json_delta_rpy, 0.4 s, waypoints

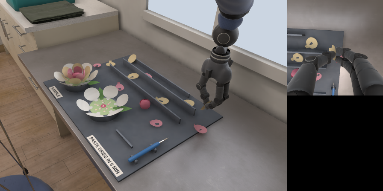R 597 -751 96, 0 0 -100, -36 -93 0, 0, tips 0 -9 177, 15 10 178, -15 9 178. Base. Camera -132 -900 634, 69 41 -60, 53 -85 3

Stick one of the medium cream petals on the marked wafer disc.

{"arm": {"position": {"x": -86.2, "y": 111.7, "z": 26.5}, "rotation": {"roll": 4.9, "pitch": -3.4, "yaw": -8.1}, "thumb": {"thumb_x": 0.0, "thumb_y": 2.4, "thumb_z": -0.9}, "index": {"index_x": 0.0, "index_y": -2.0, "index_z": -0.3}, "middle": {"middle_x": 0.0, "middle_y": -2.6, "middle_z": -0.9}}, "base": {"forward": -0.1, "left": 0.0, "turn_left": 0.0}}
